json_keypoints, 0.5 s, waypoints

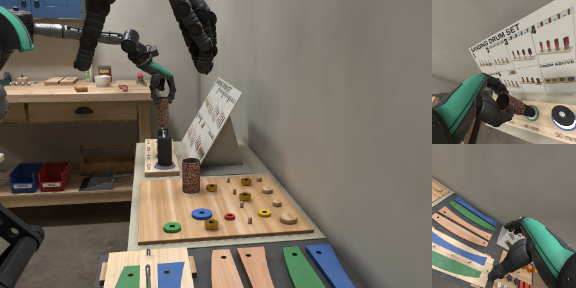R 417 -384 414, 0 0 -100, 100 0 0, 96, tips 15 -12 123, 21 106 124, 4 106 125, -13 107 122, -28 104 102. L 426 575 208, 1 0 -100, -81 -58 -1, 33, tips 15 -23 124, 24 -70 125, 6 -71 125, -10 -43 56, -22 -42 51. Base. Camera 439 -808 445, 12 95 -27, 99 -12 1
{"right": {"points": [417.5, -383.9, 534.1, 359.4, -384.1, 414.1, 475.4, -384.0, 414.0], "thumb": [15.0, -12.0, 123.1], "index": [21.1, 105.6, 124.2], "middle": [4.0, 106.2, 125.3], "ring": [-12.5, 106.7, 121.6], "little": [-28.1, 104.4, 102.2]}, "left": {"points": [425.7, 574.9, 327.9, 404.9, 559.4, 207.7, 448.1, 590.4, 208.0], "thumb": [15.2, -22.6, 124.4], "index": [23.6, -70.3, 125.2], "middle": [5.6, -71.1, 125.0], "ring": [-10.0, -43.3, 55.7], "little": [-21.8, -42.1, 50.7]}, "base": [0.0, 0.0, 0.000]}

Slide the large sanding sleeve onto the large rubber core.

{"right": {"points": [417.5, -384.1, 534.0, 359.3, -384.2, 414.1, 475.3, -384.2, 414.0], "thumb": [14.9, -11.9, 123.1]}, "left": {"points": [425.1, 573.7, 315.0, 410.5, 562.6, 194.9, 441.6, 584.9, 195.1], "thumb": [16.1, -35.1, 122.1], "index": [22.8, -64.2, 124.1], "middle": [6.6, -65.1, 123.0], "ring": [-10.1, -43.0, 55.7], "little": [-21.1, -41.3, 51.5]}, "base": [-0.1, -0.2, 0.000]}
